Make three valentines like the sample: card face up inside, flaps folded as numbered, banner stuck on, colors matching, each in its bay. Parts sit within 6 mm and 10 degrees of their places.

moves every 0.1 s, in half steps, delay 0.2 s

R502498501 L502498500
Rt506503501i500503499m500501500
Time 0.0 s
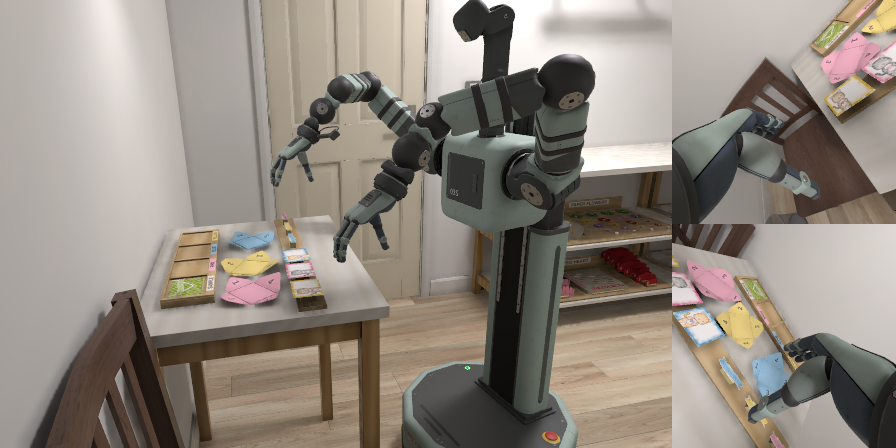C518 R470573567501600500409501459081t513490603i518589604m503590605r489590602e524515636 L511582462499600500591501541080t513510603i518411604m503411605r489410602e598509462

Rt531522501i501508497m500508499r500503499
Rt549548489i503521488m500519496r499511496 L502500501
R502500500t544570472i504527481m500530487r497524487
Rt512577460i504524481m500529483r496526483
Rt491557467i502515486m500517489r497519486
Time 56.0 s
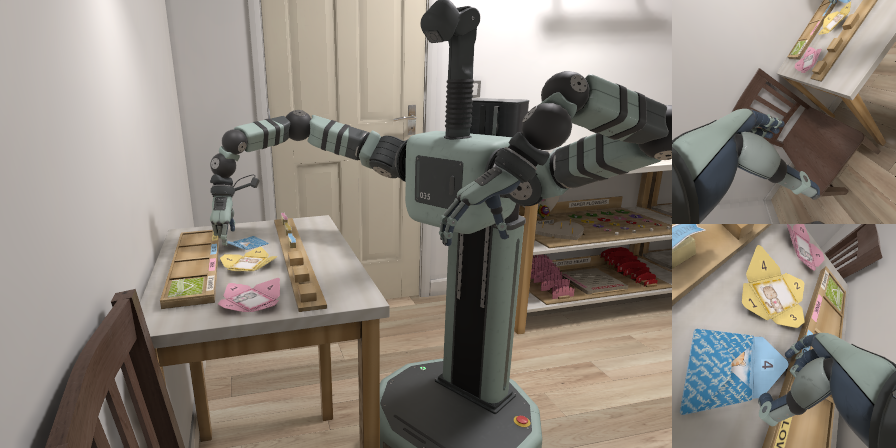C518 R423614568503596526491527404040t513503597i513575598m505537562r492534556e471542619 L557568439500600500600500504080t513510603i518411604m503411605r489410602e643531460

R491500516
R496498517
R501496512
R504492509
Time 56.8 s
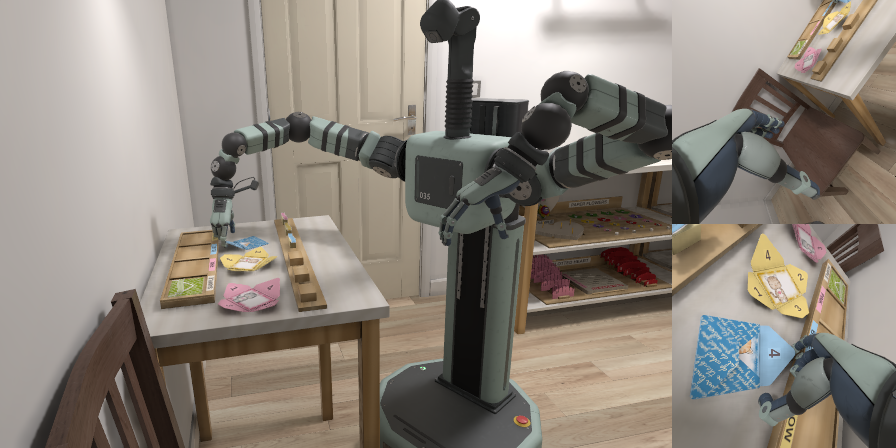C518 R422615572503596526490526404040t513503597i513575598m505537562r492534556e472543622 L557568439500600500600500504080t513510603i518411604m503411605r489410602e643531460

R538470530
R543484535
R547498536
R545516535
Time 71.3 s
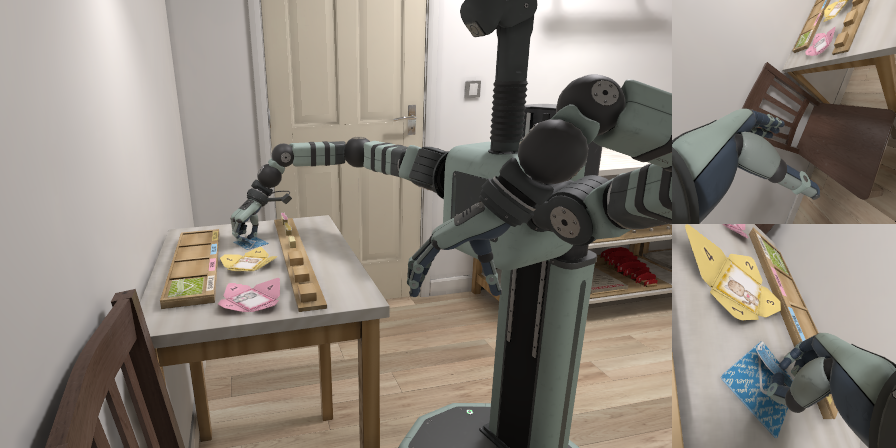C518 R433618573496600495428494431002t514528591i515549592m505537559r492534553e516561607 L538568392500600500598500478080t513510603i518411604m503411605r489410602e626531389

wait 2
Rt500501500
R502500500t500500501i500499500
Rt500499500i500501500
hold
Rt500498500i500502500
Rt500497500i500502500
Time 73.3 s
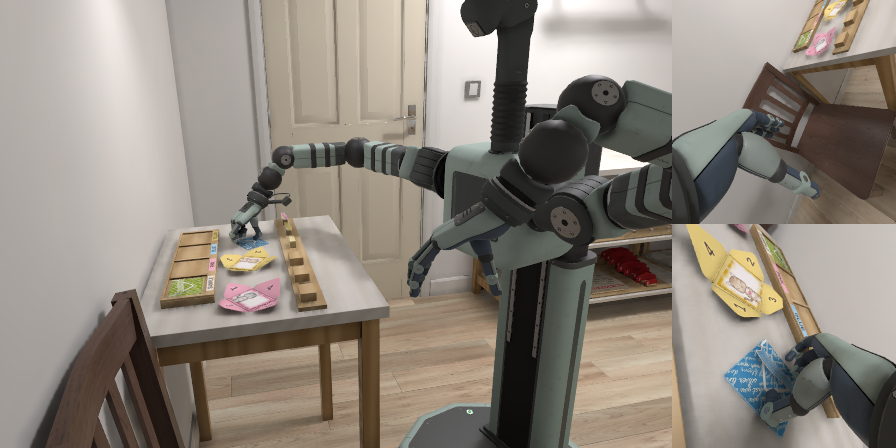C518 R433619573496600496428494431031t512508591i513565592m505536562r492534555e516561607 L538568391500600500598500478080t513510603i518411604m503411605r489410602e626531389

R514478509513504487500t501503500
R521482512516506482500t501503500
R522490515516506482500
R520494514514504482500t500502500
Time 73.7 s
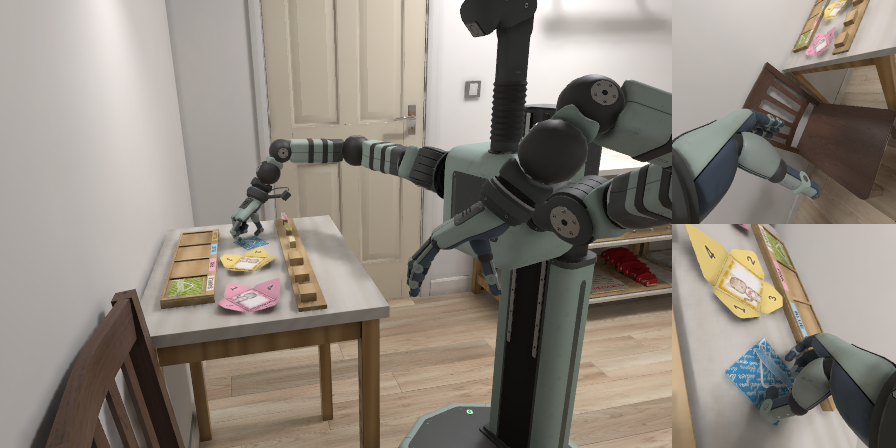C518 R435616575503600503426504433028t513511591i513565592m505536562r492534555e515559606 L538568391500600500598500478080t513510603i518411604m503411605r489410602e626531389

R515496511509502488500t499501500
hold
R504498501502500500500
hold
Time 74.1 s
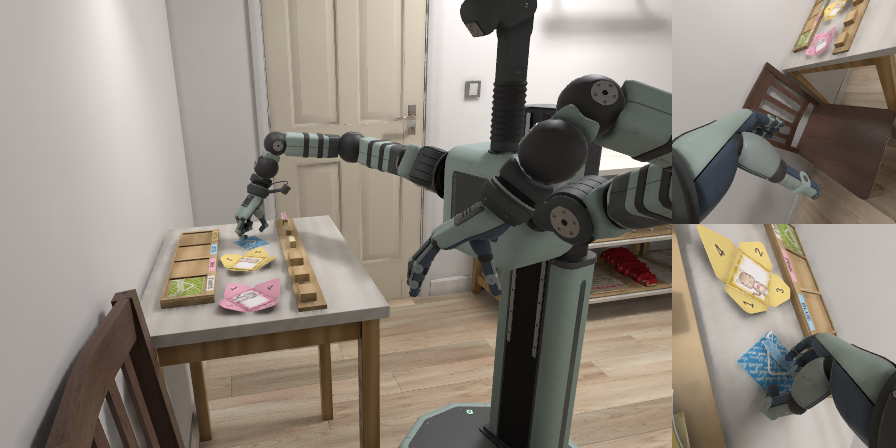C518 R439615577513598511426517436026t513513591i513565592m505536562r492534555e511556603 L538568391500600500598500478080t513510603i518411604m503411605r489410602e626531389

hold
R502510500
R502520500
R500522502
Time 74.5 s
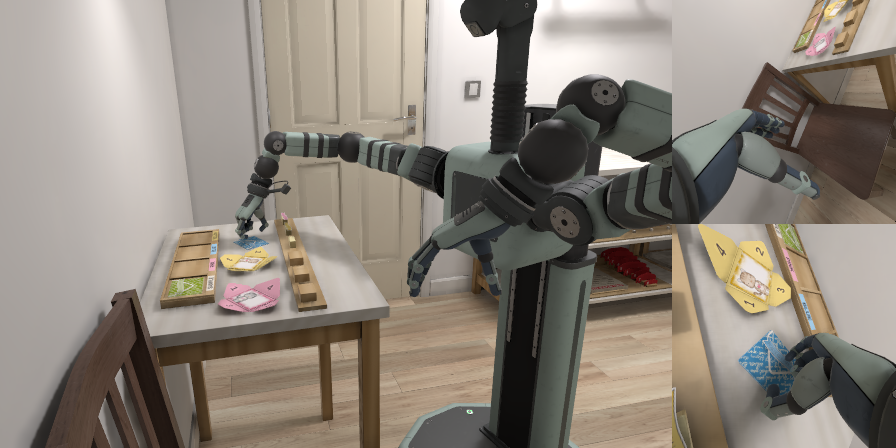C518 R439615577513598511426517436025t513513591i513565592m505536562r492534555e511556603 L538568391500600500598500478080t513510603i518411604m503411605r489410602e626531389

R500516502
R502512501502500500500i500501500
hold
R505502503i499503502
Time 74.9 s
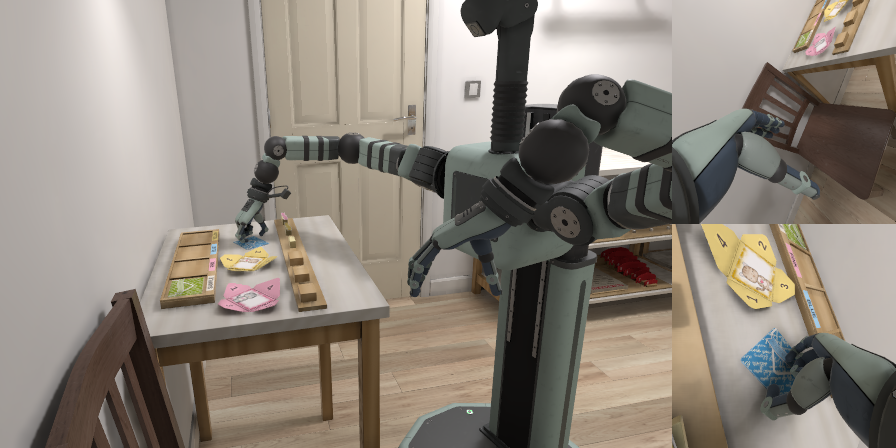C518 R438618577513599511426517435025t513513591i513564591m505536562r492534555e511557603 L538568391500600500598500478080t513510603i518411604m503411605r489410602e626531389

R505496503
R503486503i499503502
R502480501
R502482500i500501500
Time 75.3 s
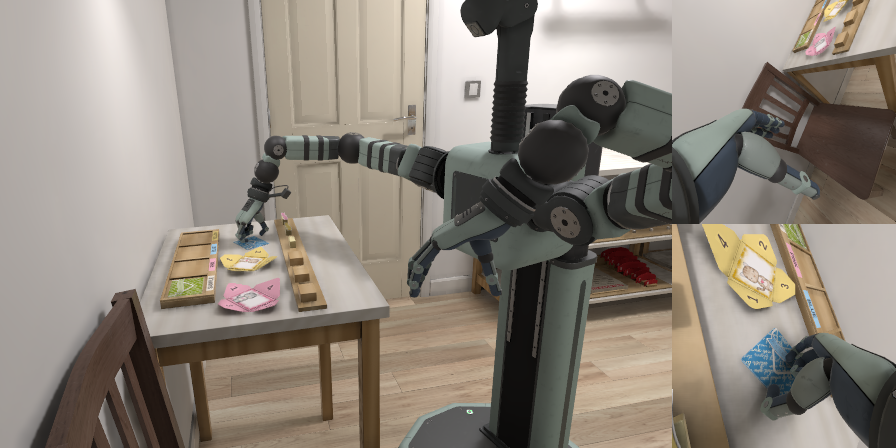C518 R439618577513598512426518435025t513513591i513565591m505536562r492534555e511557603 L538568391500600500598500478080t513510603i518411604m503411605r489410602e626531389

Ri500499500
hold
hold
R501492498497500503500t500498500i500502499
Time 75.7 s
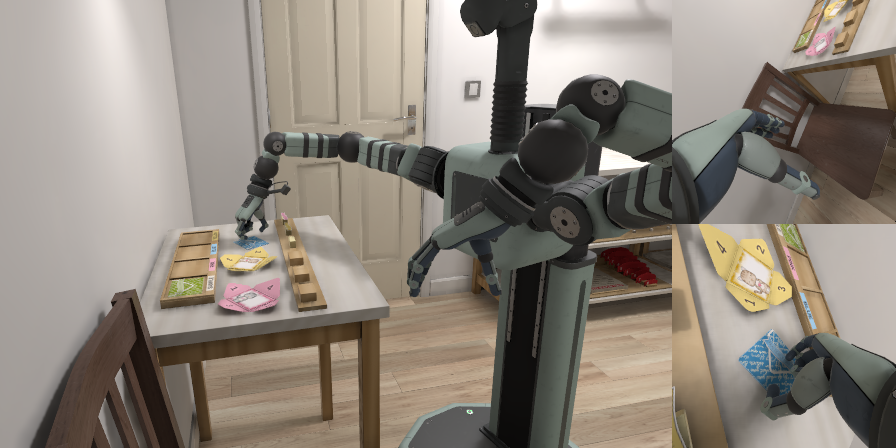C518 R439615578513598512426518436026t513513591i513566592m505536562r492534555e511556603 L538568391500600500598500478080t513510603i518411604m503411605r489410602e626531389

R499484496495500503500t500495501i500505501
R499482496491502506500t500491506i500509506
R497482495490502509500t500489510i500510510
R496488493490500510500t500489512i500510511
R496492493490500509500
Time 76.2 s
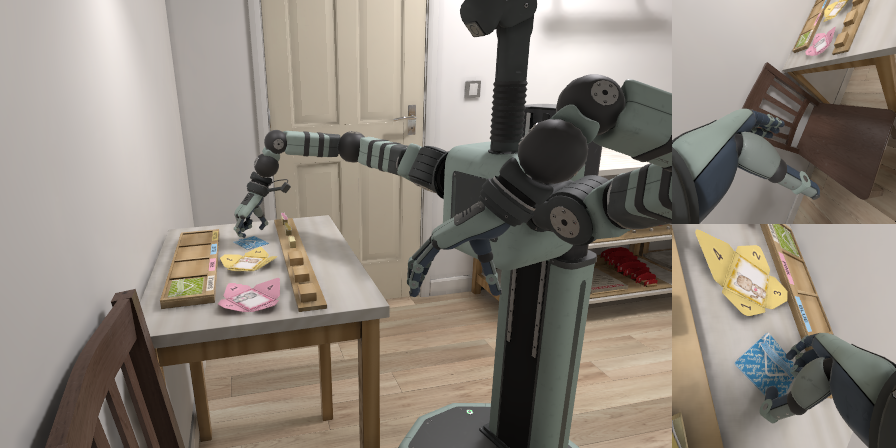C518 R438613577511599509425514435032t513509592i513571594m505536562r492534555e512556604 L538568391500600500598500478080t513510603i518411604m503411605r489410602e626531389

R499500494490500509500
R499502494490500509500i500500501
R499508496
R500512498
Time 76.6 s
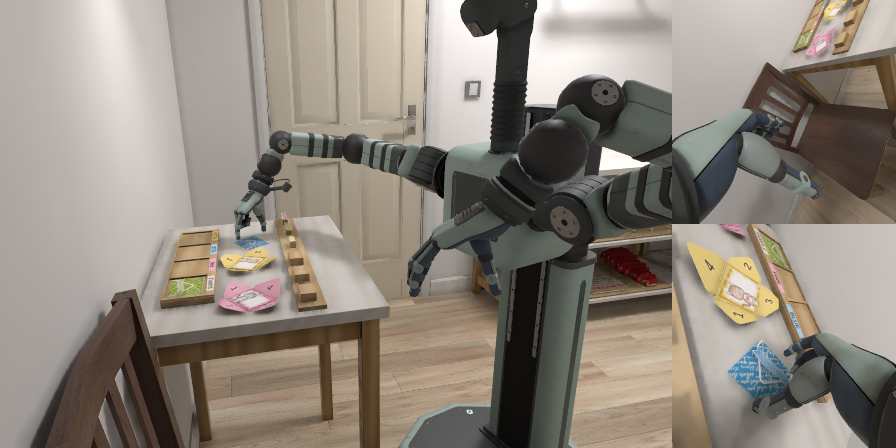C518 R437612575505600501424504435049t513498604i513581604m505536562r492534555e515558606 L538568391500600500598500478080t513510603i518411604m503411605r489410602e626531389

R502518500
R502522500
R502520501
R502516501
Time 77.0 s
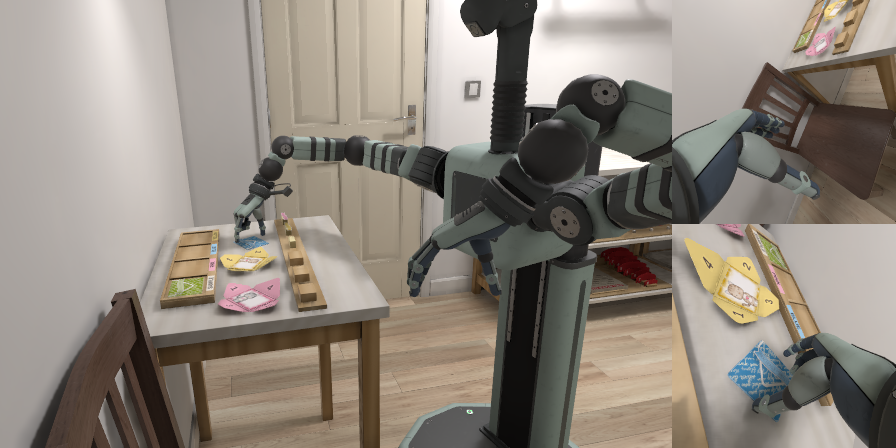C518 R436615574503600498424501435048t513498604i513581605m505536562r492534555e516560607 L538568391500600500598500478080t513510603i518411604m503411605r489410602e626531389

hold
hold
R502508501
hold
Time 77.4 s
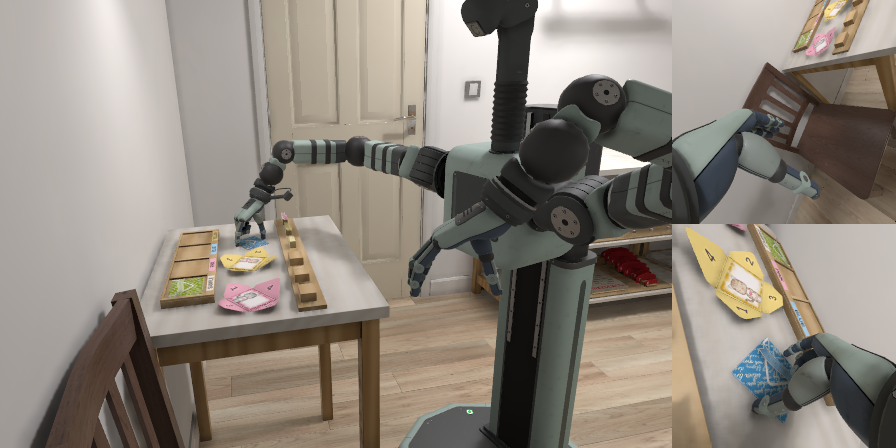C518 R436617574502600498424501435049t513497604i513581605m505536562r492534555e516560607 L538568391500600500598500478080t513510603i518411604m503411605r489410602e626531389

Rt500502499i500499498
R502510501t500505494i500495494
R503512503t500506494
R503512503t500507494i500495494
R502510501t500506498i500499500
